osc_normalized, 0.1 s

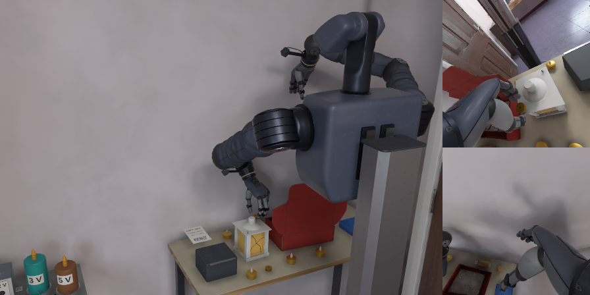R 551 -124 1378, 0 0 -100, 98 -20 0, 96, tips 15 -12 123, 21 106 124, 4 106 125, -13 107 122, -28 104 102. L 493 68 926, 0 0 -100, 94 34 0, 37, tips 15 -21 124, 24 -73 125, 6 -72 125, -10 -40 66, -21 -39 60. Camera -878 737 1721, 88 -34 -33, -36 -93 0

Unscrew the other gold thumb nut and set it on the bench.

[0.000, 0.000, 0.000, 0.000, 0.000, 0.000, -1.00, 0.000, 0.000, 0.000, 0.000, 0.000, 0.000, 0.000, 0.000, 0.000, 0.000, 0.000, 0.000, 0.000, 0.000, 0.000, -0.002, -0.001, -0.019, 0.000, 0.000, 0.000, 0.36, 0.000, 0.000, 0.000, 0.000, 0.000, 0.000, 0.000, 0.000, 0.000, 0.000, 0.000, 0.000, 0.000, 0.000, 0.000]
